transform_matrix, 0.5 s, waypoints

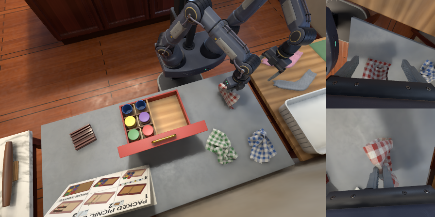R 451 39 934, 0 0 -100, -3 100 0, 10. L 420 225 990, 0 -21 -98, 96 26 -5, 100. Base. Camera 759 -421 1730, -37 10 -93, 29 96 -2
right matrix: -0.999 -0.032 -0.001 0.451 -0.032 0.999 -0.004 0.039 0.001 -0.004 -1.000 0.934; gripper: 0.010
left matrix: -0.265 0.964 0.003 0.420 0.942 0.260 -0.211 0.225 -0.205 -0.053 -0.977 0.990; gripper: 0.100
base: 0.000 0.000 0.000

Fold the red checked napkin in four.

right matrix: -0.994 0.111 -0.003 0.451 0.111 0.994 -0.005 0.039 0.002 -0.005 -1.000 0.994; gripper: 0.006
left matrix: -0.265 0.964 0.004 0.420 0.942 0.260 -0.211 0.225 -0.205 -0.053 -0.977 0.990
